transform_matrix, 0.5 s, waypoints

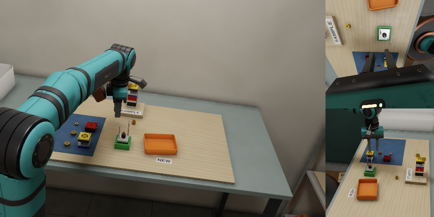R 629 -1 978, 0 1 -100, -89 -46 -1, 29. Camera -322 -348 1652, 83 15 -53, 26 -96 13
matrix: 0.455 -0.890 0.002 0.629 -0.890 -0.455 0.010 -0.001 -0.008 -0.007 -1.000 0.978; gripper: 0.029

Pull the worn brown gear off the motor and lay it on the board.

matrix: 0.518 -0.855 -0.002 0.620 -0.855 -0.518 -0.002 -0.037 0.000 0.002 -1.000 0.927
